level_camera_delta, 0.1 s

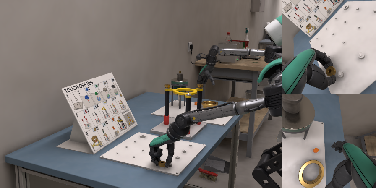R 399 464 2108, 15 95 -29, -43 33 84, 96, tips 15 -25 116, 21 119 116, 4 120 117, -12 120 114, -28 115 94. L 85 571 1248, 0 100 -1, 79 0 -62, 23, tips 15 -28 124, 24 -67 125, 6 -66 125, -10 -40 59, -21 -39 54. Base. Camera 587, 0 24 97, 100 -1 0

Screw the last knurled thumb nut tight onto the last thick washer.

R500500500t500499500i500500500m500500500r500500500l499501499 L502487505500498500485t501487496i499506498m500505498r500499498l500499499 B500500500
